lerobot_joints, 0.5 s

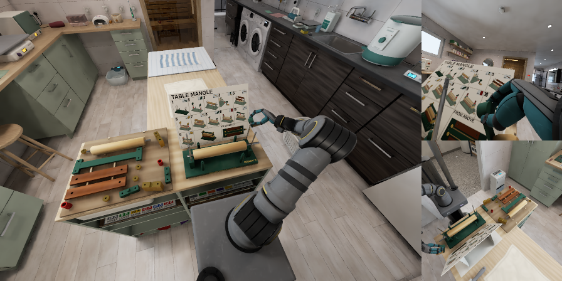R joints 63 43 17 93 75 72 -94, 495 -190 165, 32 71 -63, 87 5 50, 19, tips 9 22 104, 15 53 105, 2 52 105. Torso joints 580. Base. Head -13 52. Camera 13 141 685, 60 -14 -79, -23 -97 0
{"j1.pos": 63.0, "j2.pos": 42.6, "j3.pos": 17.4, "j4.pos": 93.3, "j5.pos": 74.8, "j6.pos": 72.1, "j7.pos": -94.4, "grip.pos": 23, "thumb_x.pos": 9.0, "thumb_y.pos": 21.6, "thumb_z.pos": 104.1, "index_x.pos": 15.0, "index_y.pos": 53.5, "index_z.pos": 105.1, "middle_x.pos": 2.5, "middle_y.pos": 51.9, "middle_z.pos": 105.1, "t1.pos": 579.9, "forward.pos": 0.0, "left.pos": 0.0, "turn_left.pos": 0.0, "pan.pos": -13.1, "tilt.pos": 51.9}

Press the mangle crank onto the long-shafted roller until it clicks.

{"j1.pos": 69.2, "j2.pos": 77.3, "j3.pos": 14.1, "j4.pos": 57.1, "j5.pos": 66.4, "j6.pos": 103.4, "j7.pos": -76.3, "grip.pos": 3, "thumb_x.pos": 15.3, "thumb_y.pos": 49.9, "thumb_z.pos": 92.9, "index_x.pos": 16.4, "index_y.pos": 33.9, "index_z.pos": 97.4, "middle_x.pos": 3.5, "middle_y.pos": 42.7, "middle_z.pos": 101.0, "t1.pos": 580.0, "forward.pos": 0.0, "left.pos": -0.1, "turn_left.pos": 0.0, "pan.pos": -13.2, "tilt.pos": 51.9}
